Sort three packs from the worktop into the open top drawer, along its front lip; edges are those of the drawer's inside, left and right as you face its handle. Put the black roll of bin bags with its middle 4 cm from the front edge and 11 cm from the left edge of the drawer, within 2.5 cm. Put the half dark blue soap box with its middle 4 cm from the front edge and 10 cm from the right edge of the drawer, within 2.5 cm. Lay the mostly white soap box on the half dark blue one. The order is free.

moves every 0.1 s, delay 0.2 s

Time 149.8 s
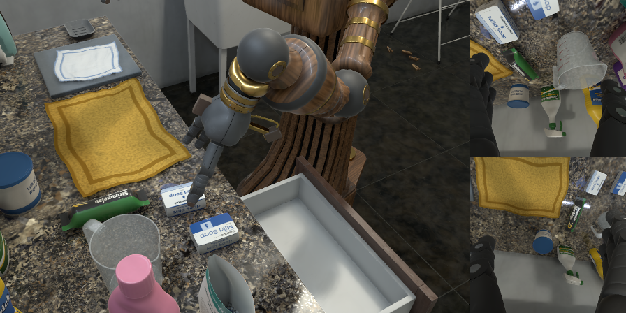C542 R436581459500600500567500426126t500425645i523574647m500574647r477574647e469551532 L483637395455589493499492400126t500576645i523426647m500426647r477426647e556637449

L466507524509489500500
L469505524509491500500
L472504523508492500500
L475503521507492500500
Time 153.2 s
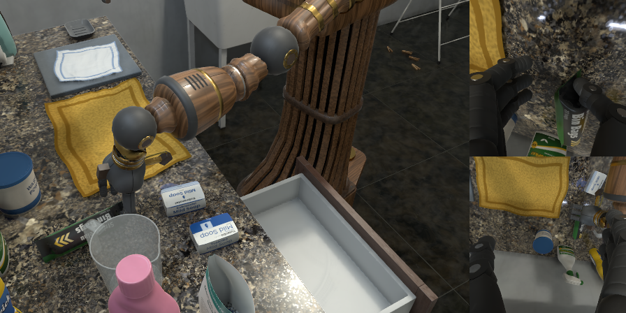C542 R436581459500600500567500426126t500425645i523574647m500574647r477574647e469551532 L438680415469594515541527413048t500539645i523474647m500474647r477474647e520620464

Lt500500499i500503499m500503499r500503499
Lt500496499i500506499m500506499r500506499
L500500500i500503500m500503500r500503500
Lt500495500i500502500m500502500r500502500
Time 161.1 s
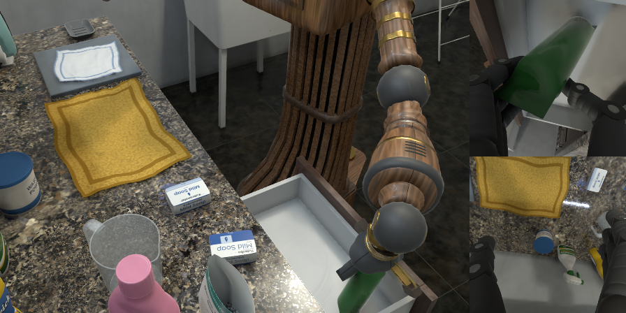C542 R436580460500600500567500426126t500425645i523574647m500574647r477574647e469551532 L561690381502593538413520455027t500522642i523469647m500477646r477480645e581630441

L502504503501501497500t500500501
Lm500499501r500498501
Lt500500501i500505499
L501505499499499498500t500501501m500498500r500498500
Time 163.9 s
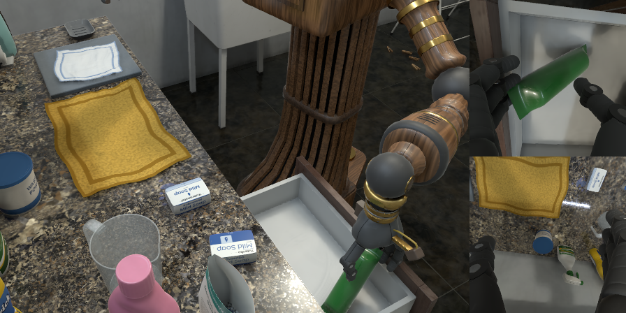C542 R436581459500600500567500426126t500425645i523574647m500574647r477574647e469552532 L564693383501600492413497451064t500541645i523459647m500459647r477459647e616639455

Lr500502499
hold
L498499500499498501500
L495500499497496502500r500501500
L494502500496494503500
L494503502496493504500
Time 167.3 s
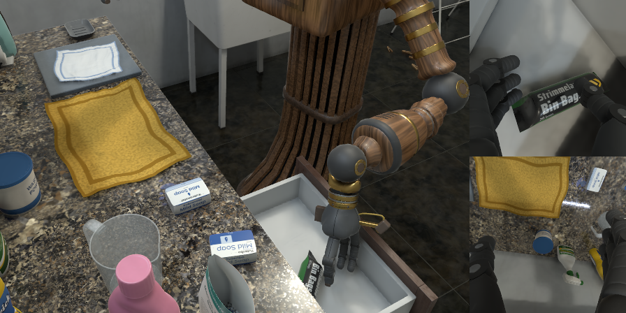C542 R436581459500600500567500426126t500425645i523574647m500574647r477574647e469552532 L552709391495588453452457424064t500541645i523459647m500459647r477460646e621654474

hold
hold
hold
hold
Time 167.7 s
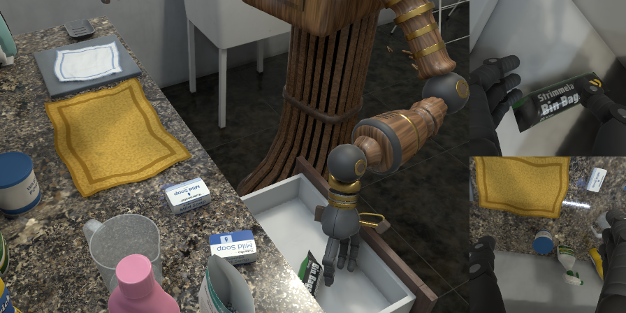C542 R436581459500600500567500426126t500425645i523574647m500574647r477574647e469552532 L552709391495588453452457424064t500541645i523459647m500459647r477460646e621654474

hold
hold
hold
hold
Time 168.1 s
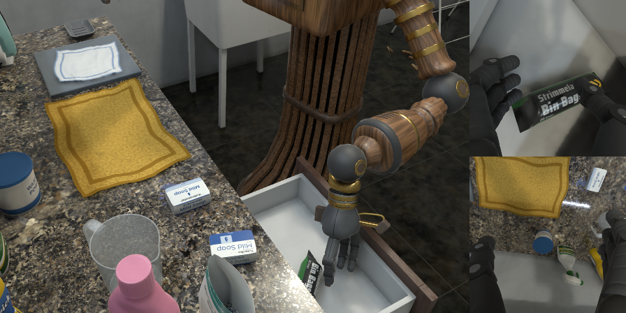C542 R436581459500600500567500426126t500425645i523574647m500574647r477574647e469552532 L552709391495588453452457424064t500541645i523459647m500459647r477460646e621654474

hold
hold
hold
hold
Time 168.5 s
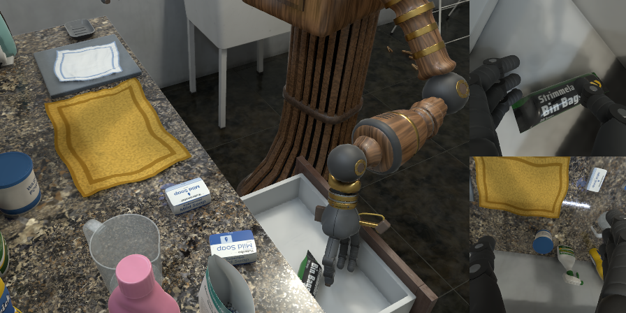C542 R436581459500600500567500426126t500425645i523574647m500574647r477574647e469552532 L552709391495588453452457424064t500541645i523459647m500459647r477460646e621654474

L500498498501504499500
L500496497502508497500
L498496498502511497500
L496497501502514497500
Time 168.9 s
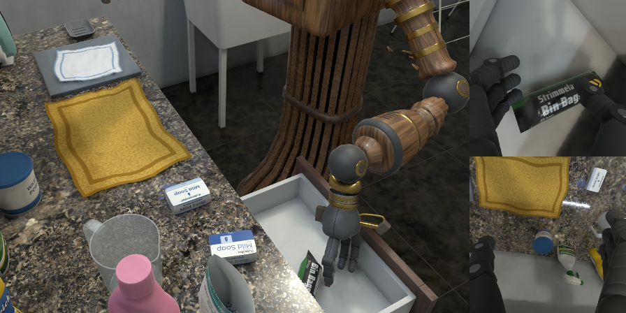C542 R436581459500600500567500426126t500425645i523574647m500574647r477574647e469552532 L552708391495589454450458424064t500541645i523459647m500459647r477460646e621653473

L496497502503515496500
L495497501503516496500
L494497501503516496500
L494497501503516496500
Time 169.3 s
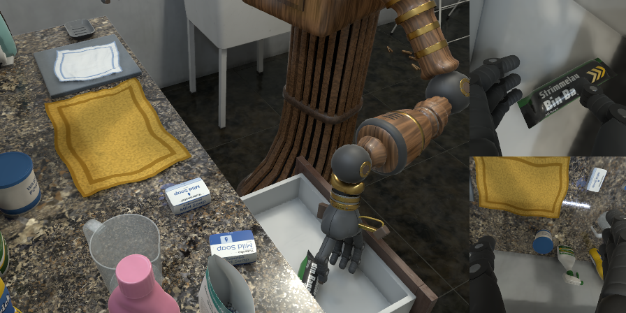C542 R436581459500600500567500426126t500425645i523574647m500574647r477574647e469552532 L551707391491591458434464434064t500541645i523459647m500459647r477460646e621651471

L494497501503516495500
L495497501503517495500
L495497501503517496500
L495496500503516496500
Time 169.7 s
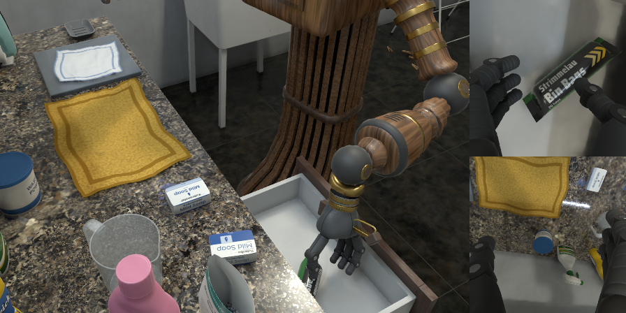C542 R436581459500600500567500426126t500425645i523574647m500574647r477574647e469552532 L548706391488593465417471451064t500541645i523459647m500459647r477460646e619651469

L495497500503516495500
L494497500503516495500
L494497500503516496500
L494497500503516496500
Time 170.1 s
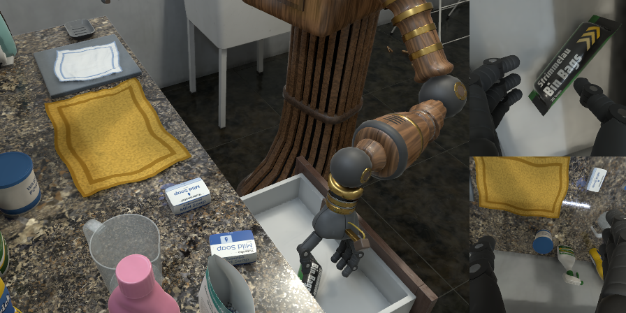C542 R436581459500600500567500426126t500425645i523574647m500574647r477574647e469552532 L545705392487596474405480476064t500541645i523459647m500459647r477460646e616651466

L494499500503516495500
L494499500503517495500
L494500500503516496500
L493502501503516496500
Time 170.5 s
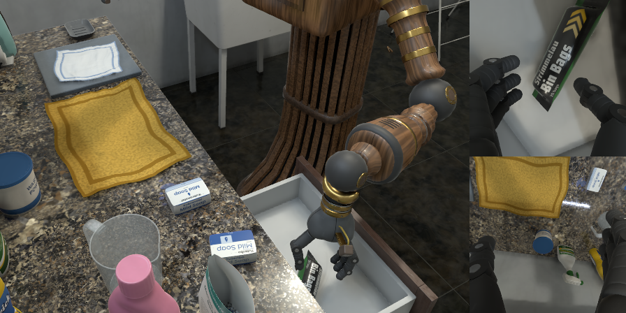C542 R436581459500600500567500426126t500425645i523574647m500574647r477574647e469552532 L543704392488597481401487496064t500541645i523459647m500459647r477460646e610652465

L493505501503515496500
L493508501502513496500
L494512501501511497500
L496516501501508498500
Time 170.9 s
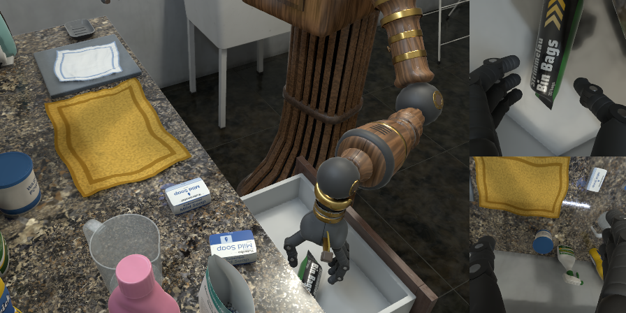C542 R436581459500600500567500426126t500425645i523574647m500574647r477574647e469552532 L540705392490599488402493520064t500541645i523459647m500459647r477460646e602654463

L499517499501505498500
L501515499
L502509500500501500500
hold
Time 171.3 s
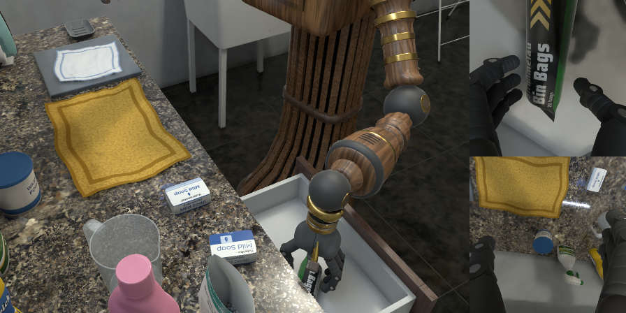C542 R436581459500600500567500426126t500425645i523574647m500574647r477574647e469552532 L538713392493599491406496532064t500541645i523459647m500459647r477460646e596656464

hold
L500499500
Lt500496500i500504500m500504500r500504500
L501500500t500488500i500512500m500512500r500512500
L502501500i500512500m500512500r500512500
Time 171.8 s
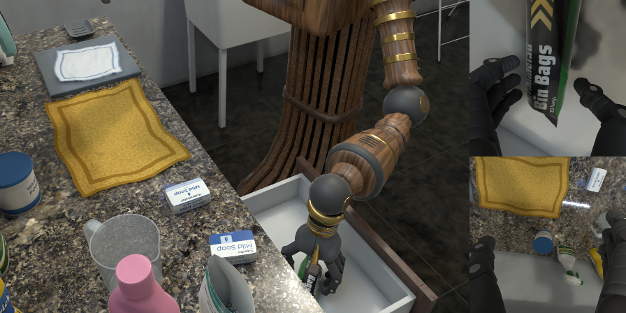C542 R436581459500600500567500426126t500425645i523574647m500574647r477574647e469552532 L539714392493599491406496533064t500541645i523459647m500459647r477460646e596657465

L501502499t500488500i500512500m500512500r500512500
L501503500t500497500i500502500m500502500r500501500
L500502500t500493498i500502499m500502499r500502499
Lt500487496i500505498m500505498r500504498
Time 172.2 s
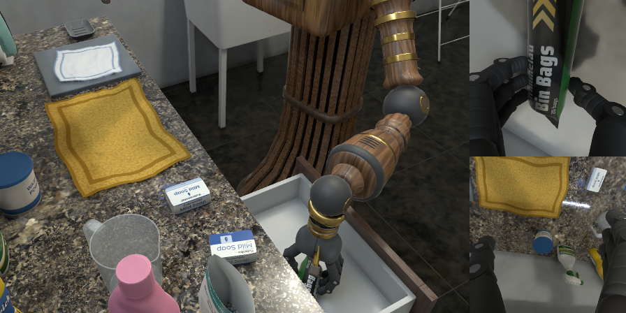C542 R436581459500600500567500426126t500425645i523574647m500574647r477574647e469552532 L539715392493599491406496533045t500532645i523470647m500470647r477471647e596657465

Lt500485496i500507498m500507498r500507498
Lt500485496i500509498m500509498r500508498
L501501501500499499500r500508499
L501498501500496498500
L502496502501493498500
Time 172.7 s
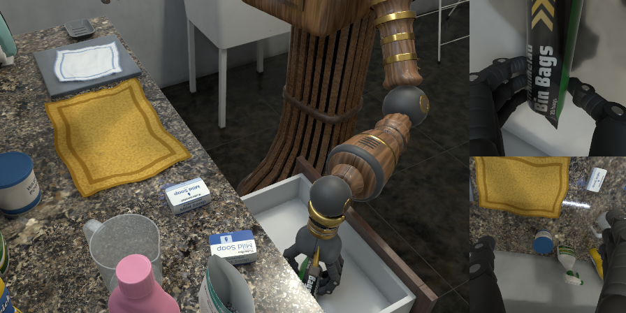C542 R436581459500600500567500426126t500425645i523574647m500574647r477574647e469552532 L539715391493599491406496533043t500531644i523470646m500470646r477471646e596657465

L503495501501490497500
L506494501500488496500
L507495503500487496500
L509496503500486496500
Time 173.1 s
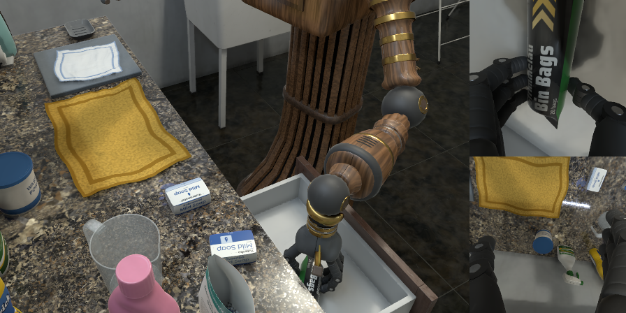C542 R436581458500600500567500426126t500425645i523574647m500574647r477574647e469552532 L540715392497600492403499524043t500531644i523470646m500470646r477471646e595657465

L510495504500485495500
L511496504500484494500
L511498504500484495500
L511498504500484495500
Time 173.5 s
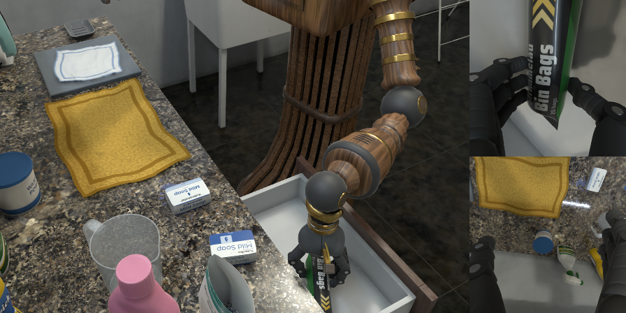C542 R436581459500600500567500426126t500425645i523574647m500574647r477574647e469552532 L544713393505600492400505503043t500531644i523470646m500470646r477471646e595657465

L512498503500484494500
L511499503501484495500
L510499503501484495500
L509500503500485495500
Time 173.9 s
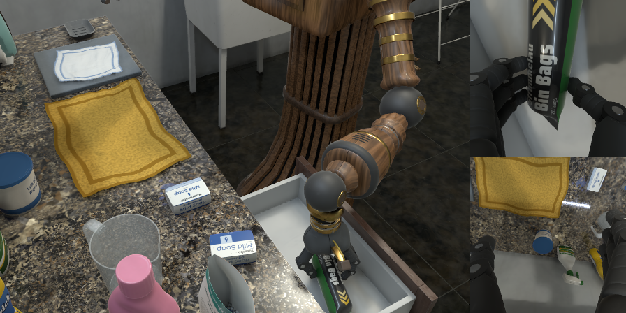C542 R436581459500600500567500426126t500425645i523574647m500574647r477574647e469552532 L549713395515599495403513478043t500531644i523470646m500470646r477471646e594657465

L508501503500487495500
L507501503500488496500
L504503502500490497500
L502504501500492497500
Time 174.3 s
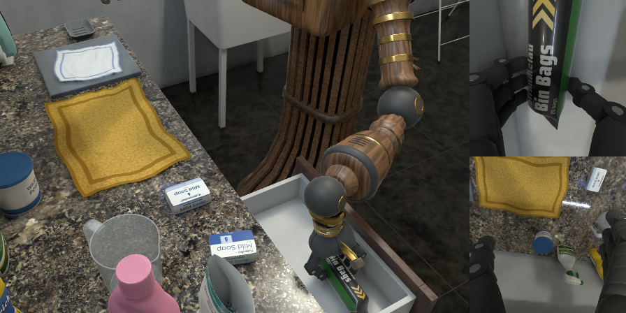C542 R436581458500600500567500426126t500425645i523574647m500574647r477574647e469552532 L553714396521598500411520459043t500531644i523470646m500470646r477471646e592657464

L501502501500495498500
L501501501
hold
hold
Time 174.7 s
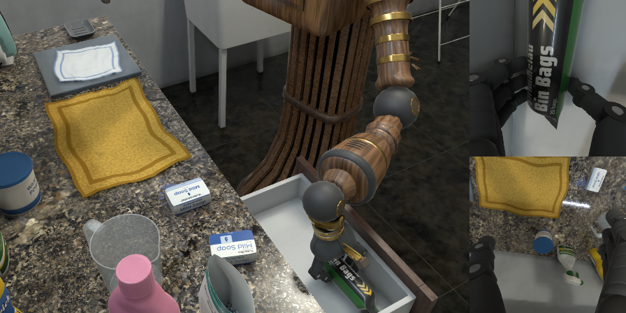C542 R436580459500600500567500426126t500425645i523574647m500574647r477574647e469552532 L555715396526597504418524447043t500531644i523470646m500470646r477471646e590657464

L500499500t500489498i500506499m500506499r500506499
L499496500t500496500i500502500m500502500r500502500
L498489499t500501500i500499500m500499500r500499500
L497482498t500502500i500498500m500498500r500498500
L495475498t500503500i500496500m500496500r500496500
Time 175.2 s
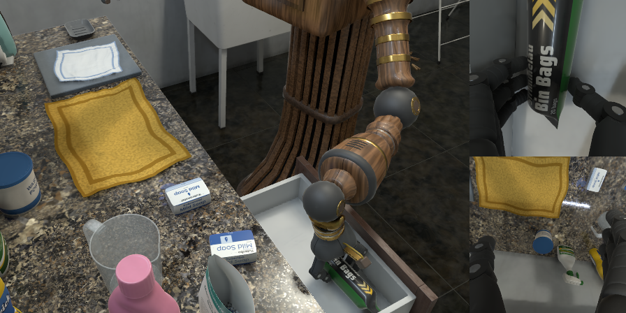C542 R436581459500600500567500426126t500425645i523574647m500574647r477574647e469552532 L555715397526597504419524447043t500531644i523470646m500470646r477471646e590657463

L493470497t500504500i500495500m500496500r500495500
L492472496498505502500t500512500i500488500m500488500r500487500
L493475496497510505500t500519500i500481500m500481500r500480500
L494477497497513506500t500522500i500479500m500479500r500478500
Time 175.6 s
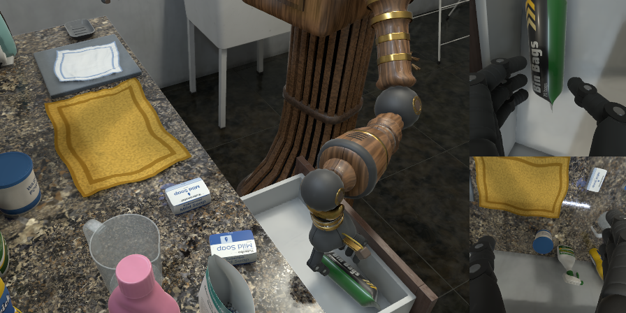C542 R436580459500600500567500426126t500425645i523574647m500574647r477574647e469552532 L553704395526597504419524447050t500534645i523467646m500467646r477468646e590655461

L493477498496516506500
L492478499496517505500m500492500
L491479499497517504500
L490480499497518504500
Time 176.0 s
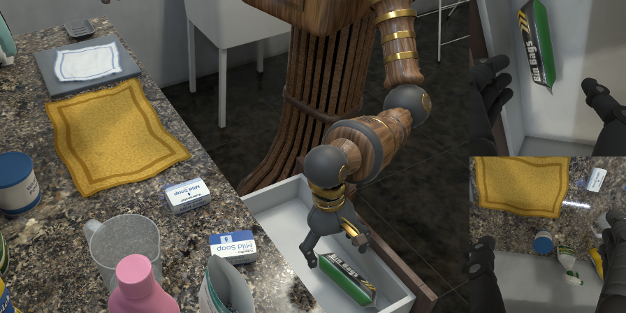C542 R436581459500600500567500426126t500425645i523574647m500574647r477574647e469552532 L550695394519598496410516459085t500551645i523448647m500448647r477448647e595653460

L488480499497518504500
L487481499498518504500
L486482499498518503500
L484484499498519502500
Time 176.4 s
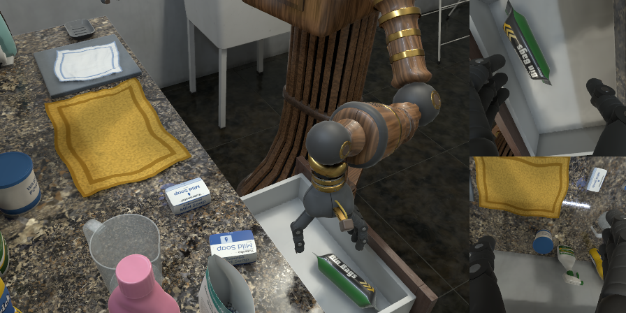C542 R436581459500600500567500426126t500425645i523574647m500574647r477574647e469552532 L545686393510599486402508485096t500557645i523444646m500444647r477443647e599651459

L482486499498519502500
L480487499498518502500
L480487498499518502500
L480489497499518502500
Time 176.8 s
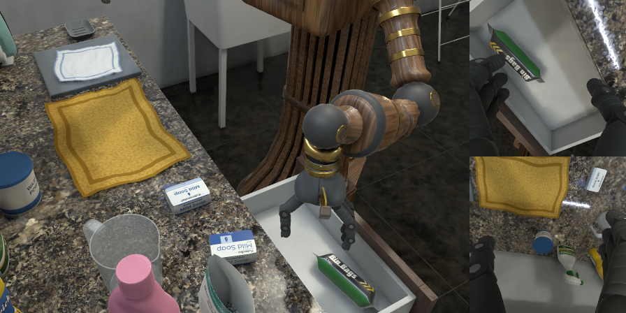C542 R436581459500600500567500426126t500425645i523574647m500574647r477574647e469552532 L537678392501598481401504516097t500558645i523444646m500444647r477443647e597650457

L479490497499519502500
L478490498499519501500
L478490498499518501500
L478492497499518501500
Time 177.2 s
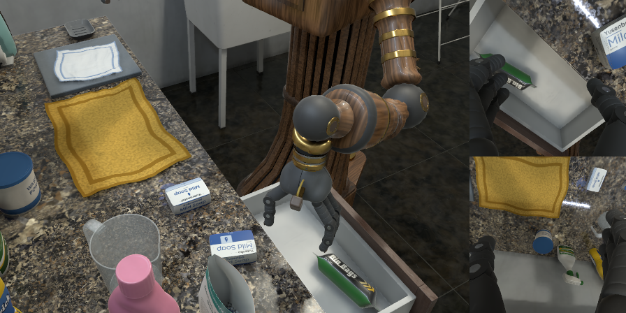C542 R436581459500600500567500426126t500425645i523574647m500574647r477574647e469552532 L529674391494598480408502540097t500558645i523444646m500444647r477443647e590650456

L479493497499519501500
L479493497499519501500
L479493497500518501500
L481493497500518501500
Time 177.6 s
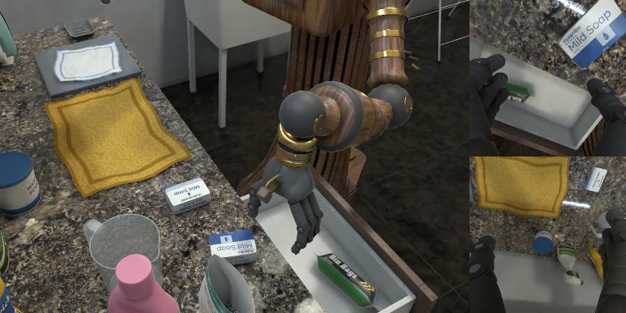C542 R436581459500600500567500426126t500425645i523574647m500574647r477574647e469552532 L519670390487598482423502564097t500558645i523444646m500444647r477443647e581649455

L482494498500519501500
L483495498500519501500
L484496498500518501500
L486496498500518501500
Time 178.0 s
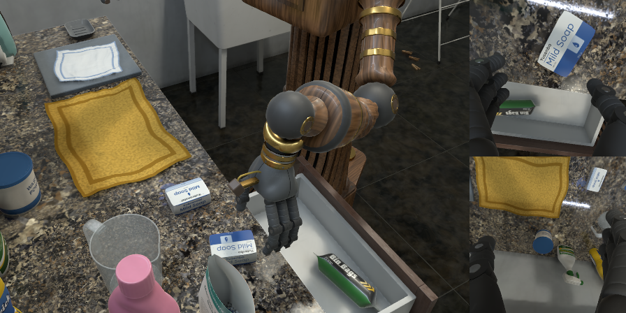C542 R436581459500600500567500426126t500425645i523574647m500574647r477574647e469552532 L509667388481597487447501585097t500558645i523444646m500444647r477443647e573647453

L488497498501517500500
L491497499501514500500
L493498499500511501500
L497499499500506501500
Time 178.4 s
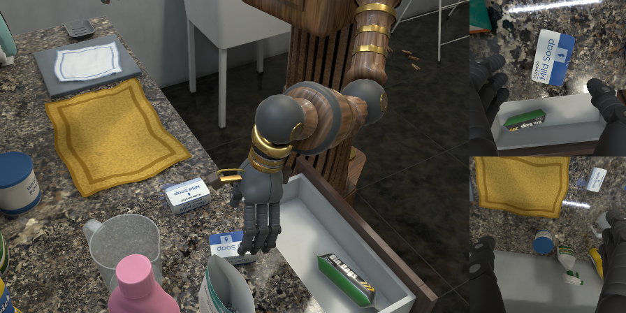C542 R436581459500600500567500426126t500425645i523574647m500574647r477574647e469552532 L503666387478597494472500596097t500558645i523444646m500444647r477443647e566644452

hold
hold
hold
L498511500500500499500t500489500i500509500m500508500r500508500
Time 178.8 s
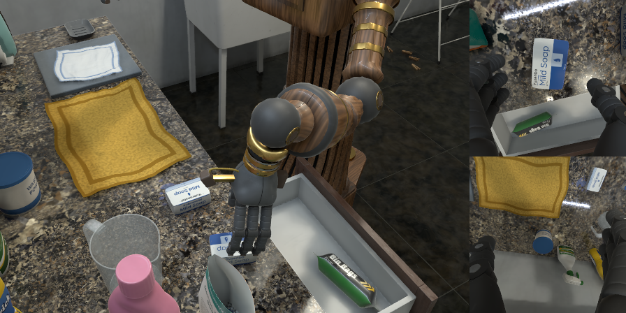C542 R436581459500600500567500426126t500425645i523574647m500574647r477574647e469552532 L501665387476597496483499598097t500558645i523444646m500444647r477443647e564642451

L496522500t500486500i500512500m500511500r500512500
L494531500500500498500i500512500m500511500r500512500
L494533499500501498500t500493500i500512500m500511500r500512500
L495527500i500512500m500512500r500512500
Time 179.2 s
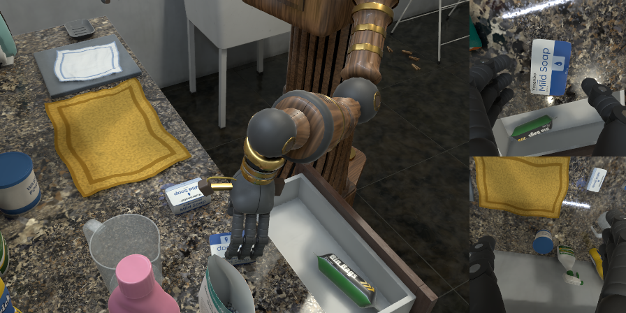C542 R436581459500600500567500426126t500425645i523574647m500574647r477574647e469552532 L500672387477597497483499598080t500549645i523452646m500451647r477451647e563644452

L497518500500500499500t500497500i500512500m500512500r500512500
L499508500t500494500i500511500m500512500r500511500
Lt500492500i500505500m500505500r500505500
L500499500t500489500i500504500m500505500r500505500
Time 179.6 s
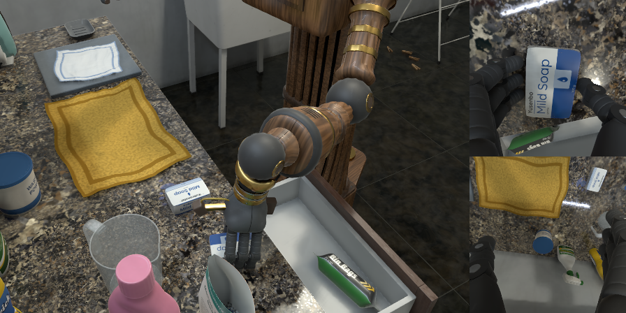C542 R436581459500600500567500426126t500425645i523574647m500574647r477574647e469552532 L498683387480598497483499599063t500545645i523465647m500464647r477465647e561645455

Lt500498500i500501500m500502500r500501500
Lt500493499i500505499m500505499r500505499
Lt500488498i500508498m500509498r500509498
L500498501t500485497i500509498
L502489502498499501500t500484497i500510498m500510498r500510498
L505481505497497502500
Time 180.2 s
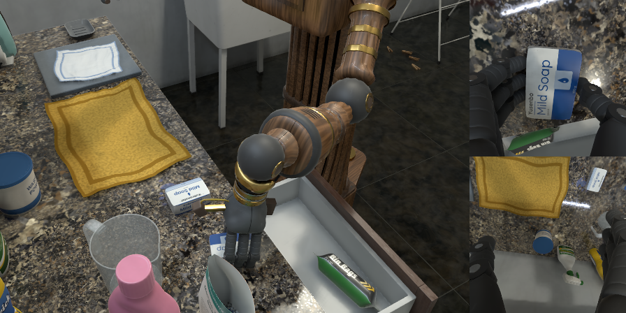C542 R436581459500600500567500426126t500425645i523574647m500574647r477574647e469552532 L498683387480598497483499599055t500541645i523468646m500468647r477468647e560645455

L514482516497495502500
L523487527497494502500
L530494534498494501500
L534499536499494501500
